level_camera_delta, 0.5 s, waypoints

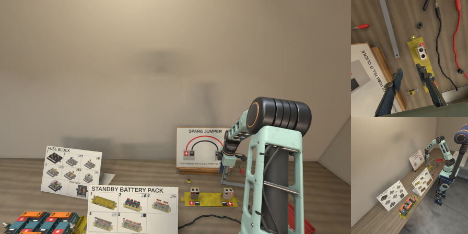R 289 640 492, -1 100 0, -11 -1 -99, 46. Base. Camera 797, 0 44 90, 100 0 0

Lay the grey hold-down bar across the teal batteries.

R689507519501503500500 B500500500
